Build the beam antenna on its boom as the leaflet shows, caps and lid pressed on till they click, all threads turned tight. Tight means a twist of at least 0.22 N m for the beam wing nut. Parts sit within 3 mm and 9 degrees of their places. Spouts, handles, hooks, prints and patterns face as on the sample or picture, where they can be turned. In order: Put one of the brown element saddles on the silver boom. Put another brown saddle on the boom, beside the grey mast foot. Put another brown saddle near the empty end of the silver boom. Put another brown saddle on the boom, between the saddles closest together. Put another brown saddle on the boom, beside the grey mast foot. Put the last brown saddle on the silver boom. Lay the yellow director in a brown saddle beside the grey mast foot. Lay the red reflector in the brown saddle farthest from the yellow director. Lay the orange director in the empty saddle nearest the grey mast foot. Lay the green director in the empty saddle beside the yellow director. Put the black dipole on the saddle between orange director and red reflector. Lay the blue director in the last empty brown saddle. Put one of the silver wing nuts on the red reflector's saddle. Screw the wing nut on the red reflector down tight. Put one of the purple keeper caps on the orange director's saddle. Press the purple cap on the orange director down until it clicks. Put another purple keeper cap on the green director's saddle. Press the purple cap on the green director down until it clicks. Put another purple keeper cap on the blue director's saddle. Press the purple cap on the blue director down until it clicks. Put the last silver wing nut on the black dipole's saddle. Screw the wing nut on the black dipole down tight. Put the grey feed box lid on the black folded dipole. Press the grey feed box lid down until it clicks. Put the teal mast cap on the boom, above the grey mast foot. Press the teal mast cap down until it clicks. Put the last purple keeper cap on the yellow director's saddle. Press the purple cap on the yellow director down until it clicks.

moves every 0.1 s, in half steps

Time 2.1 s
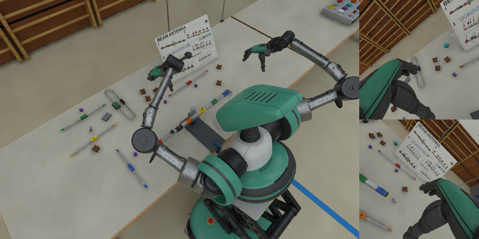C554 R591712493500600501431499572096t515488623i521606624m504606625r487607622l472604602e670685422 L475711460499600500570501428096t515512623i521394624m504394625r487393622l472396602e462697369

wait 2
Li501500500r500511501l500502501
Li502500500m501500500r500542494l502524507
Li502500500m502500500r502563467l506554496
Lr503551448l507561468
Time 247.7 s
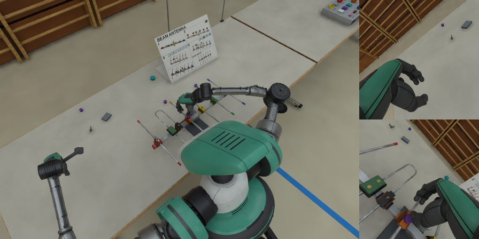C554 R500749445501600499417502555022t518531625i524568625m506568625r490540566l479539560e606710435 L376728355500600500567500426028t515475624i523432626m506431625r490460566l479461559e426708264

R489466519502504504500t498494500i500503500m500503500e486494505
R475468544502506502500t497492500e475484510
R463494569500510500500t497493500e461490515
R454514586500512500500m500501500
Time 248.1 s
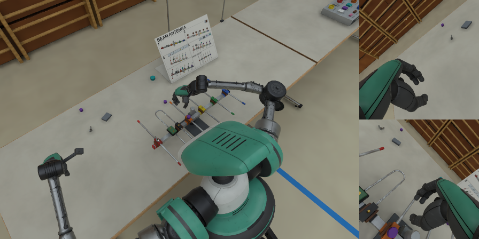C554 R494744456500600499420501560032t515524625i524571625m506571625r490540566l479539560e600708437 L377727355500600500567500426028t515475624i523432626m506431625r490460566l479461559e426708263

R451526592502512500500
R449528592502512500500t500499500
R449526592502514502500
R449530592502514502500e435502511
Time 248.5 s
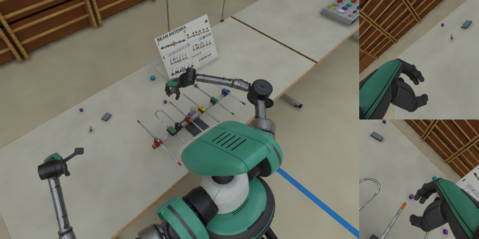C554 R484750476500600499426501567033t515523625i524571625m506571625r490540566l479539560e587710441 L377728355500600500567500426028t515475624i523432626m506431625r490460566l479461559e426708263

R450542586500514502500
R450552578502514502500
R453562564502512500500
R460564549502510500500
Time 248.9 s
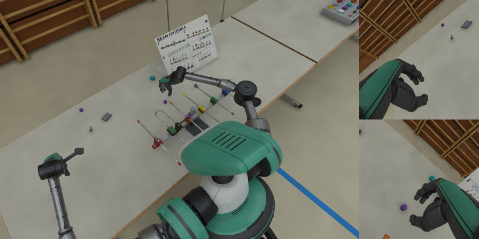C554 R473761491501600499432501573033t515522625i524571625m506571625r490540566l479539560e571713442 L377728355500600500567500426028t515475624i523432626m506431625r490460566l479461559e426708264

R476554530502508502500
R491540513
R500520504
R500506500
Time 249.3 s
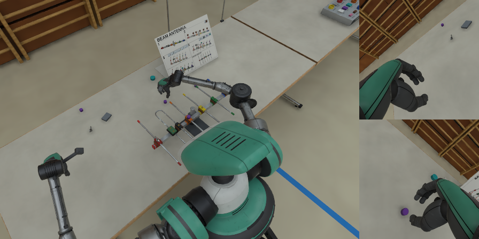C554 R471768494500600500434500575033t515522625i524571625m506571625r490540566l479539560e566716442 L377728355500600500567500426028t515475624i523432626m506431625r490460566l479461559e426708264

hold
hold
R500510498
R500522498
